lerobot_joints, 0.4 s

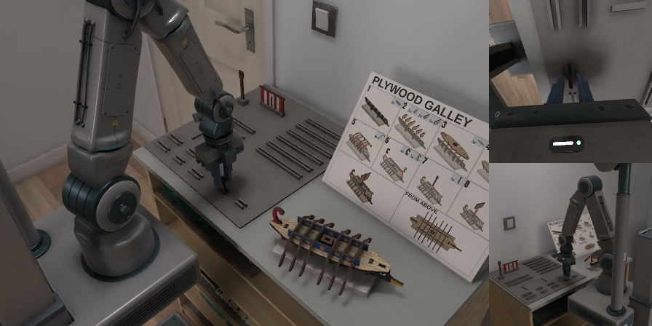R joints -9 16 -5 141 4 22 94, 369 27 50, 0 0 -100, 100 -5 0, 22. Torso joints 528. Base. Camera -158 -674 840, 50 58 -65, 73 -68 -5
{"j1.pos": -9.3, "j2.pos": 16.3, "j3.pos": -4.7, "j4.pos": 141.4, "j5.pos": 3.5, "j6.pos": 22.4, "j7.pos": 94.3, "grip.pos": 20, "t1.pos": 528.3, "forward.pos": 0.0, "left.pos": 0.0, "turn_left.pos": 0.0}

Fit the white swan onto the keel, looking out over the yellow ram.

{"j1.pos": -9.3, "j2.pos": 16.5, "j3.pos": -4.7, "j4.pos": 141.5, "j5.pos": 3.6, "j6.pos": 22.1, "j7.pos": 94.3, "grip.pos": 0, "t1.pos": 528.3, "forward.pos": 0.1, "left.pos": 0.0, "turn_left.pos": 0.0}
